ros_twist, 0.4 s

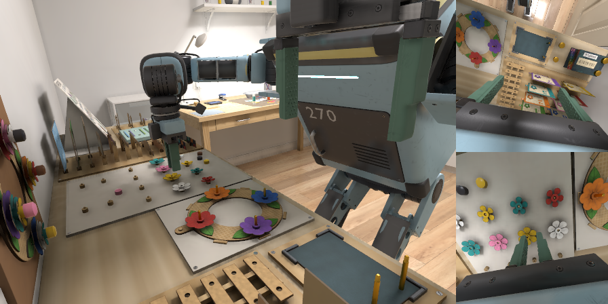R 485 -203 49, -1 1 -100, 7 100 1, 19. L 489 263 240, 0 0 -100, 0 100 0, 110. Base. Camera 713 424 298, -50 -80 -33, -83 55 -7

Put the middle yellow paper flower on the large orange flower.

right_twist: {linear: {x: 0.012, y: -0.026, z: -0.014}, angular: {x: 0.00, y: 0.00, z: 0.00}}
right_gripper: {position: 0.019}
left_twist: {linear: {x: 0.000, y: 0.000, z: 0.000}, angular: {x: 0.00, y: 0.00, z: 0.00}}
left_gripper: {position: 0.110}
cmd_vel: {linear: {x: 0.000, y: 0.000}, angular: {z: 0.000}}
